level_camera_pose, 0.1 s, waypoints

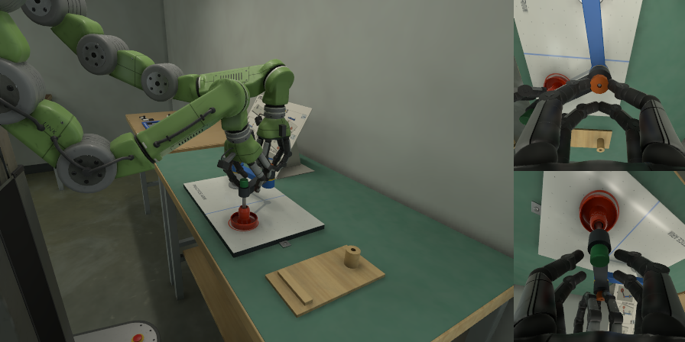R -11 328 734, 19 92 33, -86 -1 51, 44, tips 19 -30 147, 18 30 146, -18 30 147, -18 -29 146. L 52 316 813, 0 100 0, 86 0 52, 18, tips 18 17 146, 18 -18 146, -18 -5 141, -18 5 141. Base. Camera 461, 1 38 93, 100 -2 0
R497582434519592533414499551044t500500500i500500500m500500500r500500500 L513579453500600500586500552018t500500500i500500500m500500500r500500500 B500500500

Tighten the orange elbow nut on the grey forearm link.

R497582434519593533415499552044m500500499 L513579453500600500591500541005t501477489i499535481m500519489r500481489
